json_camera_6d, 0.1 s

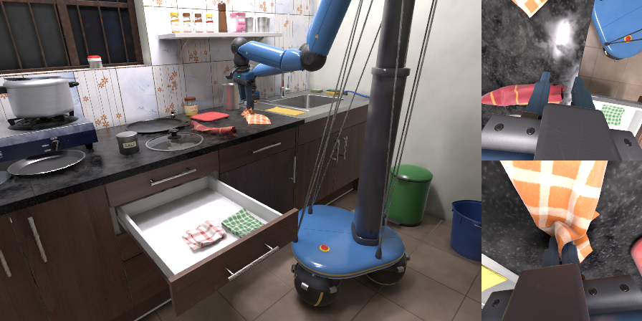R 55 -291 1676, -1 87 50, -94 16 -30, 7. L 25 -288 1303, 13 83 55, 62 36 -70, 34. Base. Camera 1182, -4 -93 -37
{"right": {"position": [0.055, -0.291, 1.676], "rotation": [0.336, 0.473, -0.814, -0.942, 0.156, -0.298], "gripper": 0.007}, "left": {"position": [0.025, -0.288, 1.303], "rotation": [0.775, -0.426, 0.466, 0.619, 0.364, -0.696], "gripper": 0.034}, "base": [0.000, 0.000, 0.000]}

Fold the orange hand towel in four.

{"right": {"position": [0.054, -0.290, 1.677], "rotation": [0.336, 0.473, -0.815, -0.942, 0.156, -0.298], "gripper": 0.034}, "left": {"position": [0.025, -0.288, 1.303], "rotation": [0.775, -0.427, 0.467, 0.619, 0.363, -0.696], "gripper": 0.034}, "base": [0.000, 0.000, 0.000]}
